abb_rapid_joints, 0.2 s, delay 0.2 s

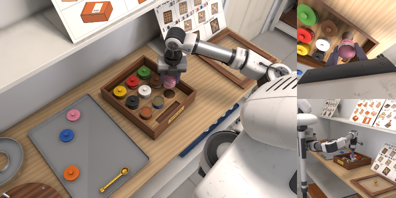R joints 89 98 -77 115 -77 98 -108, 611 -221 115, 0 1 -100, -70 -71 -1, 48. Torso joints 561. Base. Camera 205 351 967, 39 -42 -82, -73 -68 1
MoveAbsJ [89.2,98.1,-77.2,114.6,-76.7,97.7,-108.2], vmax, fine, tool0;
g_MoveTo 48.2;
Set_torso [561.2];
Set_base [0.0,0.0,0.0];

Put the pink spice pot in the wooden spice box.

MoveAbsJ [89.9,98.0,-77.2,114.6,-76.9,97.7,-108.6], vmax, fine, tool0;
g_MoveTo 38.3;
Set_base [0.0,-0.1,0.0];
